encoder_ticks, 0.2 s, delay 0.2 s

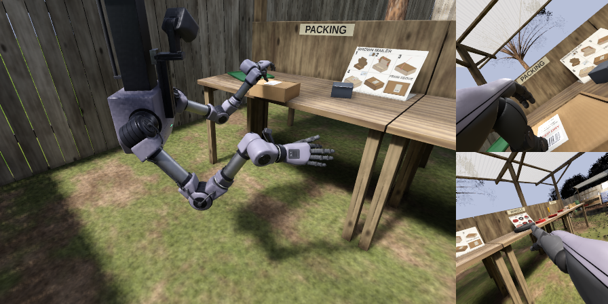R joints 33 3 112 26 -70 48, 655 -178 868, 46 76 -47, 89 -38 25, 5, tips 56 104 74, 26 102 126, 5 147 108, -20 142 100, -44 121 87. L joints 51 30 92 -22 -77 29, 605 594 996, 44 52 -73, -47 -56 -68, 68, tips 15 -5 124, 24 -88 126, 5 -88 126, -11 -40 66, -27 -38 59. Torso joints 148. Base. Camera 399 -1035 1332, -4 88 -48, 100 3 -3
2421,2081,3325,2341,1251,2593,5,56,104,74,26,102,126,5,147,108,-20,142,100,-44,121,87,2630,2387,3096,1803,1171,2380,68,15,-5,124,24,-88,126,5,-88,126,-11,-40,66,-27,-38,59,148,0,0,2048

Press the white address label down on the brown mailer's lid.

2421,2079,3324,2340,1252,2592,5,55,104,74,25,102,126,5,146,108,-20,143,99,-44,121,86,2527,2381,3199,1785,1135,2420,68,15,-6,125,24,-88,126,5,-88,126,-11,-40,66,-27,-38,59,149,0,0,2048
